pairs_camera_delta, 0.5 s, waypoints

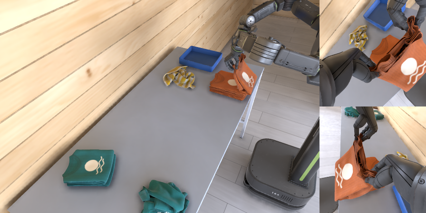R 494 -315 1419, 36 84 42, -90 42 -8, 1, tips 16 25 104, 18 40 105, 3 37 105, -11 39 102, -23 40 92. L 428 -226 1327, 38 78 49, 68 13 -73, 0, tips 11 -25 104, 18 -38 104, 3 -38 105, -10 -38 102, -23 -40 92. Base. Camera 981, -5 -73 -68

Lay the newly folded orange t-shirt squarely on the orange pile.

R: position x=-52 y=+37 z=+79 rotation rx=-2.8 ry=+4.0 rz=-3.1 grip=-1 thumb thumb_x=+0 thumb_y=+30 thumb_z=-14 index index_x=-3 index_y=-18 index_z=-9 middle middle_x=+2 middle_y=-8 middle_z=-5 ring ring_x=+0 ring_y=+0 ring_z=+0 little little_x=+0 little_y=+0 little_z=+0 | L: position x=-54 y=+36 z=+80 rotation rx=-3.0 ry=+4.1 rz=-3.2 grip=-1 thumb thumb_x=+5 thumb_y=-30 thumb_z=-14 index index_x=-3 index_y=+17 index_z=-9 middle middle_x=+2 middle_y=+9 middle_z=-6 ring ring_x=+0 ring_y=+0 ring_z=+0 little little_x=+0 little_y=+0 little_z=+0 | base forward=+0 left=+0 turn_left=+0.0
